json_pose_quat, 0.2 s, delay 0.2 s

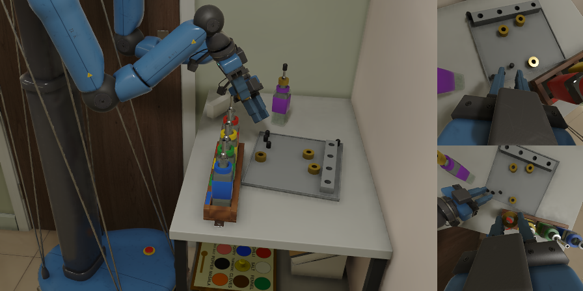R 462 51 240, 34 26 -90, 60 -80 0, 33. L 490 183 97, 61 -27 -74, -41 -91 0, 26. Base. Camera 771 -1067 807, -26 80 -54, 94 33 2
{"right": {"position": [0.462, 0.051, 0.240], "rotation": [0.069, -0.926, -0.307, -0.208], "gripper": 0.033}, "left": {"position": [0.490, 0.183, 0.097], "rotation": [0.074, 0.913, -0.197, 0.350], "gripper": 0.026}, "base": [0.000, 0.000, 0.000]}

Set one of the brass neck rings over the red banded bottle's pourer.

{"right": {"position": [0.428, 0.056, 0.244], "rotation": [0.070, -0.923, -0.318, -0.204], "gripper": 0.021}}
